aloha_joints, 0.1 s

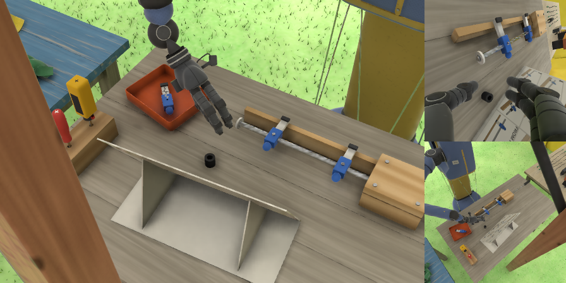R joints 89 51 -97 103 -46 20 80, 789 -118 100, 4 67 -74, 36 68 64, 56, tips 0 -46 177, 15 32 178, -15 33 178. Torso joints 675. Camera 1431 461 1043, -47 -44 -76, -65 76 -4
[1.562, 0.886, -1.697, 1.796, -0.810, 0.357, 1.394, 0.37, 0.000, -0.046, 0.177, 0.015, 0.032, 0.178, -0.015, 0.033, 0.178, 0.675]

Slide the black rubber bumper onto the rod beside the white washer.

[1.613, 0.849, -1.734, 1.799, -0.856, 0.290, 1.240, 0.28, 0.000, -0.034, 0.177, 0.015, 0.030, 0.178, -0.015, 0.030, 0.178, 0.675]
